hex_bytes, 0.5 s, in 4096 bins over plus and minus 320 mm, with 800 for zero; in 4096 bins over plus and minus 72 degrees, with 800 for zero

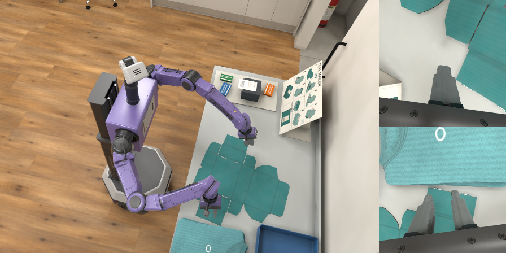R 204 1508 443, 13 94 -32, -99 15 3, 30. L 460 1560 871, 46 88 -10, -86 47 19, 0. Base. Camera 1630, 6 85 52, 100 -7 0

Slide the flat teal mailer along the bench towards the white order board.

76063B92381B86E606BE67FF800802800800800FFF800800800
